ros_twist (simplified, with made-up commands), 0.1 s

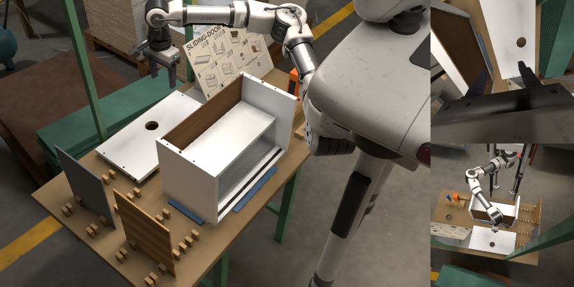R 793 -2 317, 1 0 -100, 100 0 1, 67. Base. Camera 23 708 1114, 43 -54 -72, -78 -63 1

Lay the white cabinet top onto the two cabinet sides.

twist: {linear: {x: 0.000, y: 0.000, z: 0.000}, angular: {x: 0.00, y: 0.00, z: 0.00}}
gripper: {position: 0.067}
cmd_vel: {linear: {x: 0.139, y: -0.033}, angular: {z: 0.00}}
